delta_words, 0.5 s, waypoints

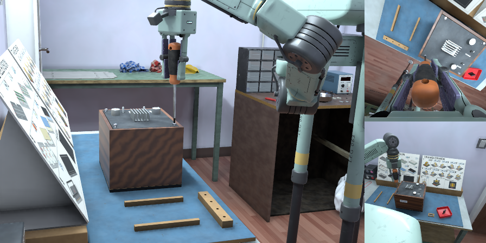R -12 136 1082, 0 100 -1, -70 0 72, 29. Base. Camera 441, 1 24 97, 100 -4 0

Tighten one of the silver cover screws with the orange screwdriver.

R left 1 down 1 away 1 cw 63 close 29 B500500500
